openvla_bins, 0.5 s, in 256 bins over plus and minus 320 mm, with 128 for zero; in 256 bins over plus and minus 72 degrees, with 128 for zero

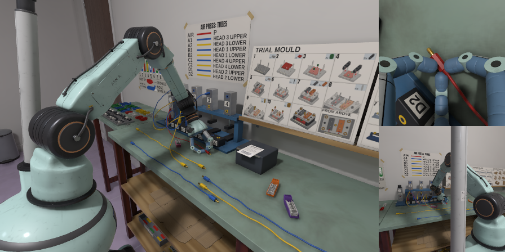R 79 116 956, 40 91 -11, -52 33 79, 11, tips 0 -15 133, 12 6 133, -11 6 133. Base. Camera 438, -2 -94 -34

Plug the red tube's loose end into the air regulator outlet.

128 126 127 128 128 128 0 128 130 127 126 127 127 129 127 127 128 128 128
